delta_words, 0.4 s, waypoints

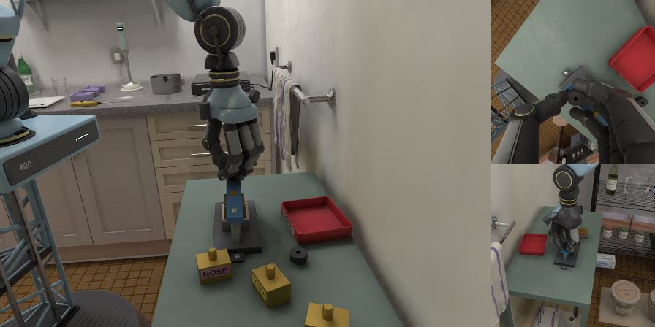R -47 295 692, 0 100 0, 73 0 -68, 25, tips 0 -20 175, 30 7 173, 0 28 179, -30 5 173. Camera 403, -2 38 92, 100 5 0

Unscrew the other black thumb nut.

R up 1 near 4 ccw 44 close 15t500517493i500502501m500476492r500503502
